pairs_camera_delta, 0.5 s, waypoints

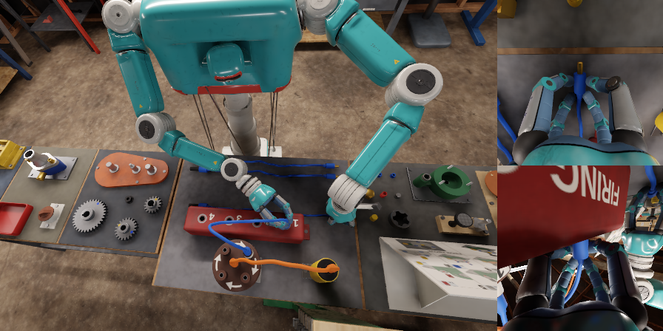R 107 161 668, 70 70 -17, 54 -67 -51, 16, tips 0 -19 122, 20 0 122, 0 10 122, -9 0 121. L 288 164 758, 23 46 86, 61 62 -49, 26, tips 0 20 123, 20 0 123, 0 -19 124, -15 0 124. Base. Camera 1628, -8 -46 -89

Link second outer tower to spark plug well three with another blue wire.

R: position x=+3 y=+5 z=+6 rotation rx=+0.8 ry=+0.3 rz=+0.7 grip=-15 thumb thumb_x=+0 thumb_y=+19 thumb_z=-11 index index_x=-29 index_y=+0 index_z=-17 middle middle_x=+0 middle_y=-27 middle_z=-21 ring ring_x=+27 ring_y=+0 ring_z=-21 | L: position x=+2 y=+2 z=+2 rotation rx=-0.2 ry=+0.1 rz=-0.1 grip=-26 thumb thumb_x=+0 thumb_y=-15 thumb_z=-8 index index_x=-22 index_y=+0 index_z=-12 middle middle_x=+0 middle_y=+25 middle_z=-14 ring ring_x=+24 ring_y=+0 ring_z=-15 | base forward=+0 left=+0 turn_left=+0.0
